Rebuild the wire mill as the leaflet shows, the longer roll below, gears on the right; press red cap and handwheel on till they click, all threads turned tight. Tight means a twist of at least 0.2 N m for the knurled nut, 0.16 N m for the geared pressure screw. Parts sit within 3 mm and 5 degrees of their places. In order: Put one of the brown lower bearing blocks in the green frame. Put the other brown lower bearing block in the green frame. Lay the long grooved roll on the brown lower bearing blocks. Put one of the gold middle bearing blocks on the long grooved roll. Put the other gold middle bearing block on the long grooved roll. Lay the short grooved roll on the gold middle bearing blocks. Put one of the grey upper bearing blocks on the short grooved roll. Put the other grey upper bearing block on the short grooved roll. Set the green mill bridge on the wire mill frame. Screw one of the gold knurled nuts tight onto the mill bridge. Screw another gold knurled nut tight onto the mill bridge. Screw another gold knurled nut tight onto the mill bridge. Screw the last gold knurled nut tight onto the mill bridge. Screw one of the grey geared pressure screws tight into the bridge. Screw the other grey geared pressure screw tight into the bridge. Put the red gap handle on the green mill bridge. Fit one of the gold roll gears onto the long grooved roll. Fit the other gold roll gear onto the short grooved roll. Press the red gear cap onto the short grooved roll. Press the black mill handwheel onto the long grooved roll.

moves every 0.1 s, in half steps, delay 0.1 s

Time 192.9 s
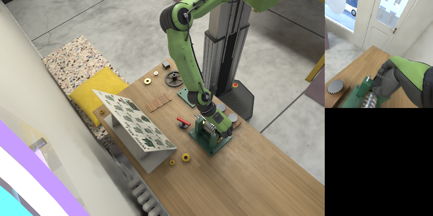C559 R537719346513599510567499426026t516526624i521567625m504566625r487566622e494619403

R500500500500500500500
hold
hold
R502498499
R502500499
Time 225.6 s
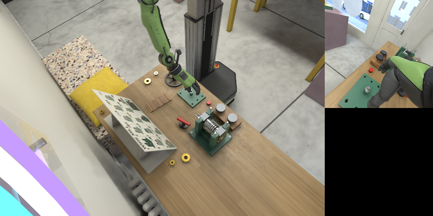C559 R506739417513599508573496431087t515496624i523598625m507598625r490540566e465633466

R493530543
R496514521
R499504505500502500500
hold
hold
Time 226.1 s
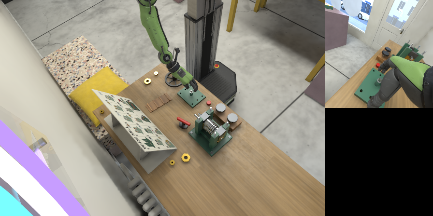C559 R504745425514599507571495430087t515496624i523598625m507598625r490540566e462639474

hold
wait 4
R498510501494504501500t500503500i500498500m500499500
R498522501488508503500t500509501i500495501m500496500r500500498
R499530503484510505500t500504500i500498500m500498500r500500499
R499536503481510504500t500498500r500500501
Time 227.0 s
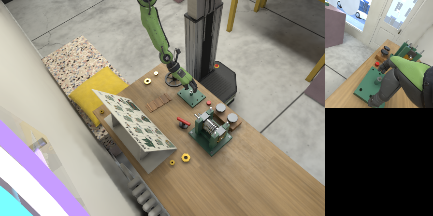C559 R504749425512599500568492427078t515502625i523594626m506595625r490540565e461645480

R499540503482510501500i500502500r500500501
R501540502484510500500
R504532502488508500500
R504524502
R501514502497502499500
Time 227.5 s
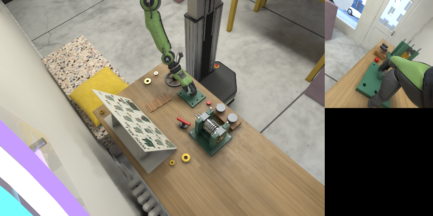C559 R504757425511599488563483424084t515497625i523596626m506596625r490540566e463658490

R502504499498500501500
hold
hold
Rt500503500i500497500m500496500
R500500500t500504500i500496500m500495500
Rt500504500m500495500
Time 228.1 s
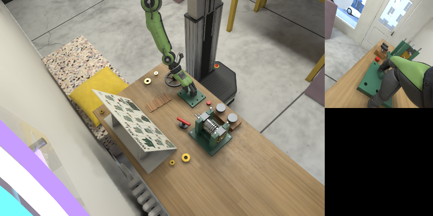C559 R504759425511598487563483424083t515498625i523596626m506595625r490540566e464660492

Rt500504500i500497500
Rt500502500i501500500
Rt500509501i500497501m500495500r500500498
Rt500517500i500493500m500491499r500500497
Rt501522500i499490501m500488499r500500497
R500502500t501520499i499493500r500500497
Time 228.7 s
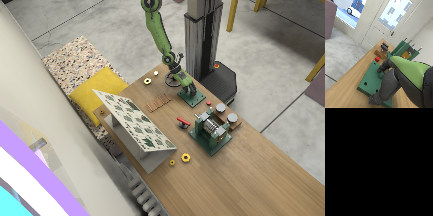C559 R504759425511599487563483424071t515504625i524589626m506591625r490540564e464660492

Ri500495499m500485498r500500497
Rt500517499i500498499m500486498r500500497
Rt500512499i500501500m500489499r500500497
R502502499t500508499i500505500m500491499r500501497
Rt500505500i500506500m500493500
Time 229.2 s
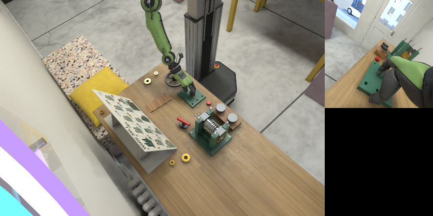C559 R504759425511599487563483424066t515506625i523582626m506592625r490540559e464660492

Rt500503500i500505500m500494500
Rt500502500i500503500m500495500r500501500
R500502500500500500500t500501500i500502500m500496500r500501501
Ri500502500r500500502
Rt500501501r500499503
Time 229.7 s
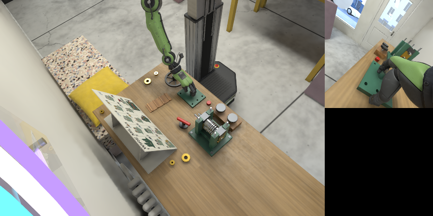C559 R504759425511598486563482424071t515504624i523588626m506591625r490542558e464660492

Rm500497500r500499503
Rt500504501i500499500m500495500
Rt500510500i500497500m500493500
Rt501517499i500493500m500489499r500501499
Rt501523498i500491500m500486498r500500497
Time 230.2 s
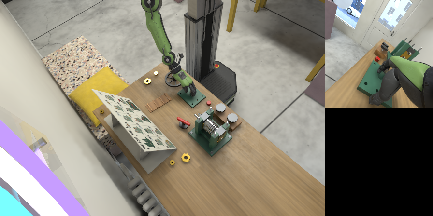C559 R504759425511598486562483424070t515504625i523588626m506591625r490541561e464660492

Rt501519499i500494500r500500497
Rt500514500i500499500m500488499r500501497
Rt500509500i500502500m500490499r500501498
Rt500506500i500503500m500491500r500501498
Rt500504500i500504500m500493500
Rt500503500i500503500r500500501
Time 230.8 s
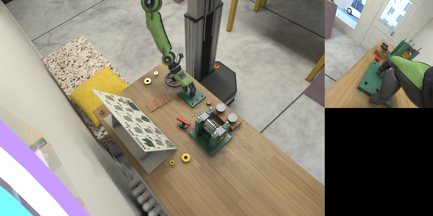C559 R504759425511598486563483424068t515505625i523584626m506591625r490542557e464660492

Rt500503500i500503500m500494500r500499503
R501500502t500506500i500500499m500492499r500499504
Rt501522499i499492500m500485498
Rt502539494i499483499m500477496r500500501
R501502502t503548489i499480498m500472494r500501498
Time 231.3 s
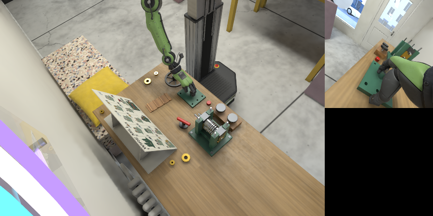C559 R504759425511598486563483424068t515505624i523585625m506591625r490541560e464660492

Rt503548489m500471494
Rt504549487i499483497m500468492r500501497
R502502499i499487498m500467492
Rt504549486i499489498r500501498
R502500499
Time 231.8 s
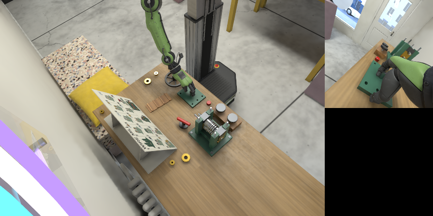C559 R504759426511598486562482424060t515508625i523574625m506591626r490543557e464660492

hold
Ri499493499m499465491
Rt503546487i499495499m499466491
Rt503545488i499496500m500467492
Rt503543489i500497500m500468492
R503490498t503542490e500492500
R503474498i500498500e500474500
R505454497t502540490m501470493e500456496
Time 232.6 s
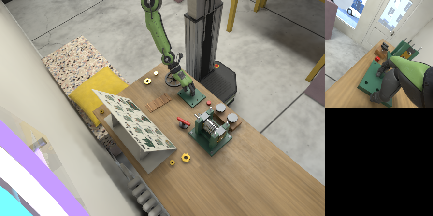C559 R503758426511598487563483424058t516509625i523571624m505592626r490543556e464660492

R505444497t500536492i499497499m502472494e499450494
R504440500496500498500t499535493m502470494e498448492
R504454500t499537492i500497500m500468492e500460496
R505476497t499540490i500498500m500466491
Re505512504
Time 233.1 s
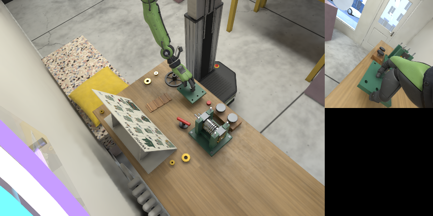C559 R503745426511599488563484424056t517509625i522567624m506593626r490543556e463646492

Rt499538491m500467492e503516501
Re502514496
R505498497496500498500e497502490
R505498497t499537492m500468492
hold
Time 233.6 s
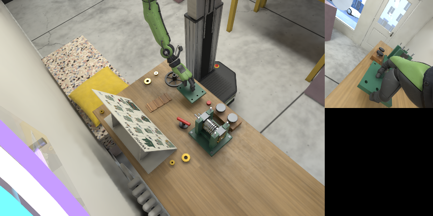C559 R503746426511599488563484424055t517510624i522566623m506593627r490543556e463646492

R504496495495500499500
R500488493495498499500e499502491
R496478486496494498500e495490480
R497468474496490498500t498537492e495482468
R498462464494488497500e497480463
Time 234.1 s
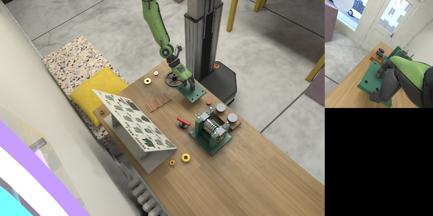C559 R503744425512599488564483425055t517509625i522566623m506593626r490543556e463644490

R500460461494488497500e498478460
R500458461494488497500e500478461
R501456462494488497500e502476460
R502456464495488496500t499538491e503476461
R502456464496488498500e505476460
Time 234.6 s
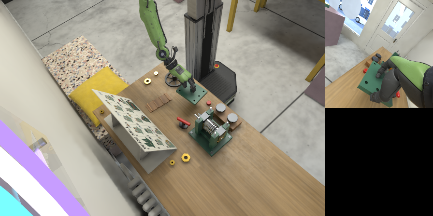C559 R502734415515598488572481434056t515509624i522566623m506593626r490543556e462636480

R502456464496488498500e506476462
R504454463496490498500e508478463
R504454463496492498500e509478464
R504454463496492498500e510478466
R505454465497492499500e511478468
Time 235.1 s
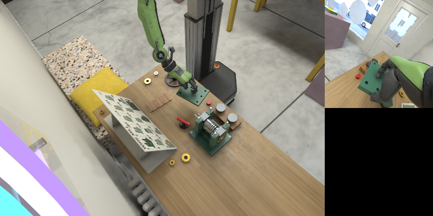C559 R502723406517598489579480442056t514509624i522566623m506594626r490543556e464627471

R507454464497494499500e513478467
R509454464496494498500e512480470
R509454464496496498500e513482471
R512454465497496499500e514482473
R512454465e514482473
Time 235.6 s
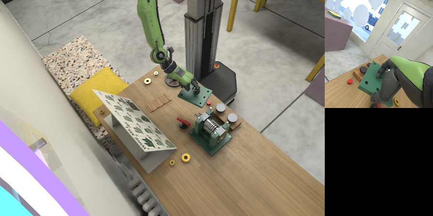C559 R504712396517598491582480447056t514509624i522566623m506594626r490543556e467620463

R515452466496498498500e515484475
R516452468496498498500e515484478
R516454468495498499500e515484478
R519454468e516484479
R521452469e516484479
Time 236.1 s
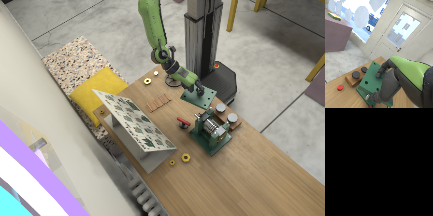C559 R507702387517598491584481449056t514509624i522566623m506594626r490543556e471613457

R521452469t501538492e516484479
R520452470496502498500e517484481
R521452472496504498500e516484484
R521450472496506498500e516480484
R521450472496506498500e518482483
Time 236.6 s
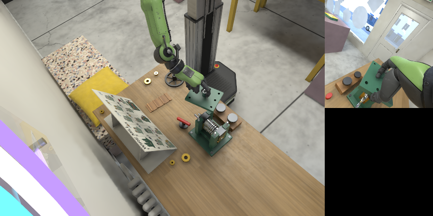C559 R513690378517598490583480448056t514509624i522566623m506593627r490543556e475605451

R521450472498508497500t501539491m501467491e519484484
R520450470498510497500e519484484
R520450470500512496500e519482484
R521450472500514496500t502540491i500499500e518482487
R521448472500514496500e518482487
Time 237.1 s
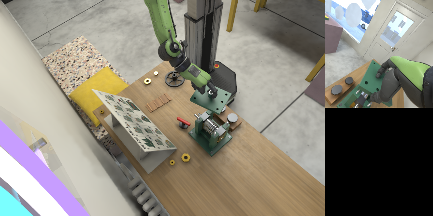C559 R518681370517598490579481441056t514509624i522566623m507593626r490543556e479600448

R520448475500516493500e519482489
R517450474500516493500e517484490
R514458480499514494500t502539491i500501500m499468491e514488492
R510468490497510495500e509492495
R505478497t503538492e505498497
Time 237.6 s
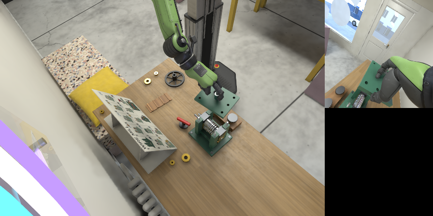C559 R523670362519598491569480430055t514509624i522565623m507594626r490543556e483593445

Re503502498
hold
hold
R502490503t501539491
R502496503497500499500e506508499
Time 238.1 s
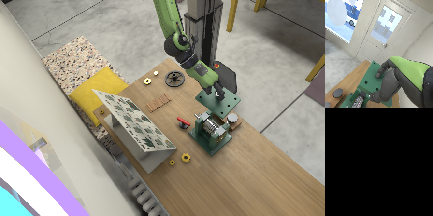C559 R523669362520598491568479429056t516509625i522566623m506593626r490543556e483593445

R502508503e506520499
R501522502e503530498
R501534502e500540500
R501538502e500544500
R501536502e500544500
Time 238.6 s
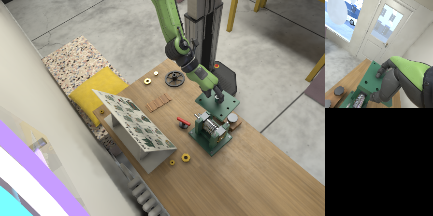C559 R523677362519598491568480429056t516509625i522566623m506593626r490543556e484602445

R501534502e500542500
R501534502e500542500
R501536502e500544500
R501534502e500542500
R501534502e500542500
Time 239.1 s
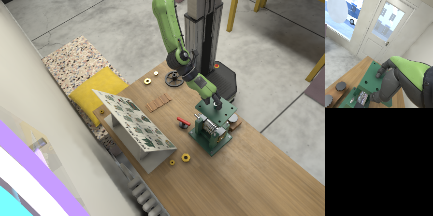C559 R523690362519598491568480429056t516509625i522566623m506593626r490543556e484614445

R501534502e500542500
R501534502e500542500
R501530502e502542499
R501522502e502538499
R501508502e504526500
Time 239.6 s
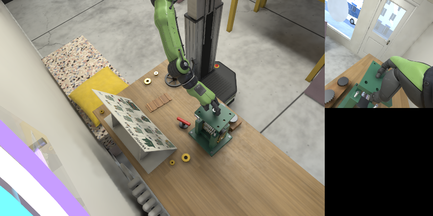C559 R523701362519598491568480429056t516509625i522566623m506593626r490543556e484624445

Re502512499
hold
hold
hold
Rt500540491m500468491
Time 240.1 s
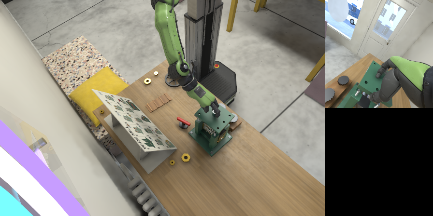C559 R523703362520598491568480429056t516509625i522566623m506593626r490543556e484627445

R501494502
R504500502496504500500
R505506504494506501500
R505514504492508502500
R502516503492510502500
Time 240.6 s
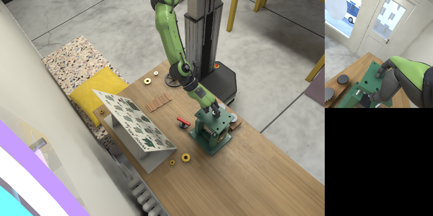C559 R523705362518598489566480428056t515509625i522566623m506593626r490543556e483627445

R502512503492508502500
R502504503493506500500
hold
hold
hold
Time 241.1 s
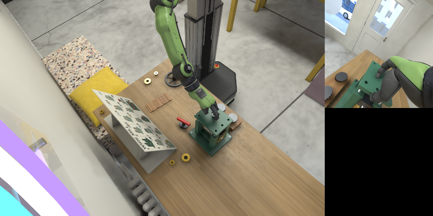C559 R523710362515598485562479425056t515509625i522566623m507593626r490543556e482629446

R503490501
hold
hold
R504490502496500500500
hold
hold
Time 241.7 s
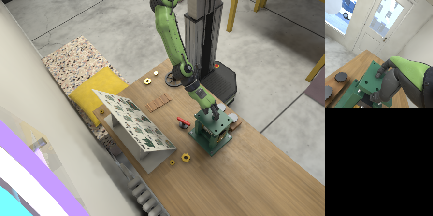C559 R523710362515598485562479425056t515509625i522566623m507593626r490543556e482629446

hold
R501494502496500500500
R501496502495502503500
R504496502
hold
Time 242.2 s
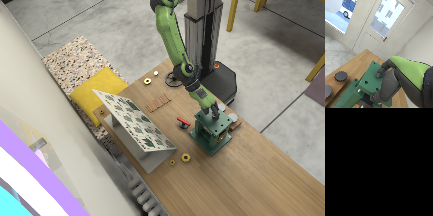C559 R523711362513598484562480425056t515509625i522566623m507593626r490543556e483628445

hold
hold
hold
R501490502
hold
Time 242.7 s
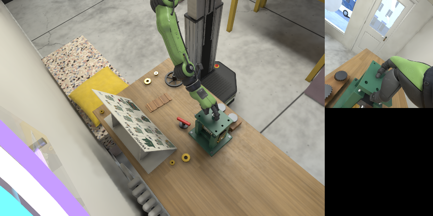C559 R524711362512598484562480424056t515509625i522566623m507593626r490543556e483628445

hold
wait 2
R501488502
R501486502
hold
hold
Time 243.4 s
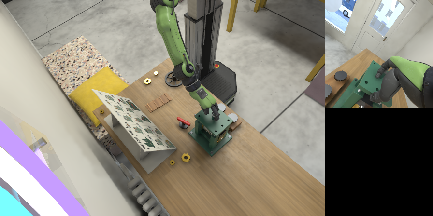C559 R523710362512598484562480424056t515509625i522566623m507593626r490543556e483628445

hold
hold
R503490501496500500500
R502490499
hold
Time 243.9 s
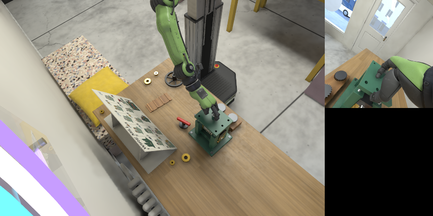C559 R523711362512598484562480425056t515509625i522566623m507593626r490543556e483628445

hold
hold
hold
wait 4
R503492501e503506498
R503494501e503508498
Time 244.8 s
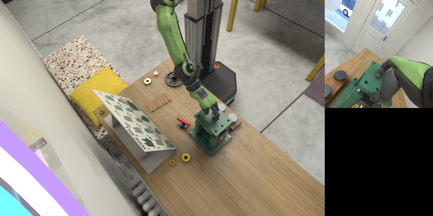C559 R523710362512598484562480424056t515509625i522566623m507593626r490543556e483628445

R501496502e504510500
R501496502e502510499
R502498503e503512501
R502500503e500512500
R500490504
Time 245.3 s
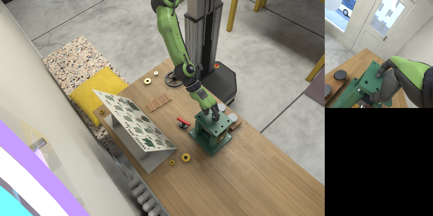C559 R524711362512598483562480425056t515509625i522566623m507594626r490543556e483629445

hold
R501490502
hold
hold
hold
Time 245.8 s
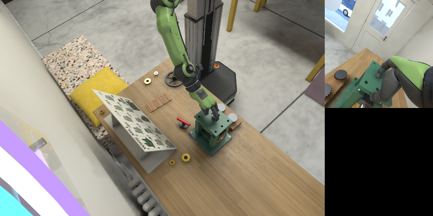C559 R523712362512598484562480424056t515509625i522566623m507594626r490543556e483629445

R503486501
R503482501
R501480502
hold
hold
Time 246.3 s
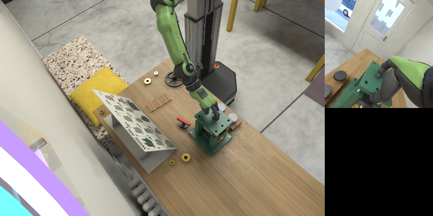C559 R523710362512598484562480425056t515509625i522566623m507594626r490543556e483627445

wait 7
R503490501
hold
R505490501
hold
hold
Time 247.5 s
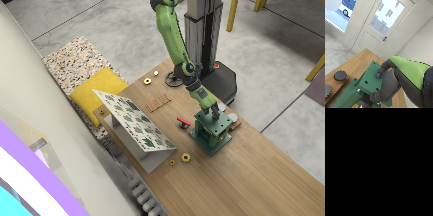C559 R524710362512598484562480425056t515509625i522566623m507594626r490543556e483627445

hold
R499490503496502498500
R498492501498504497500
Rt502539491
R501490502
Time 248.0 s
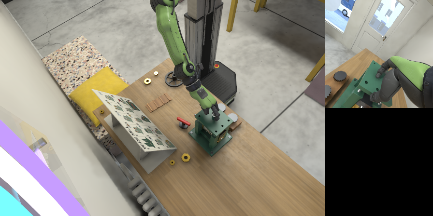C559 R523710362512598484561480423056t515509625i522566623m507594626r490543556e483628445

hold
hold
hold
hold
hold
R501490502496498500500
